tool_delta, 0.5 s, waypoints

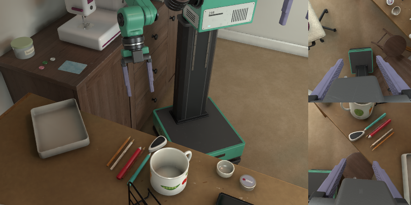R -42 629 775, 13 91 -39, -95 0 -30, 64. L 401 388 803, 0 100 0, -94 0 -34, 80. Camera 774, 0 66 75, 100 0 0

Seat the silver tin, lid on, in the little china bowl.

R647402589499504503500 L502500500
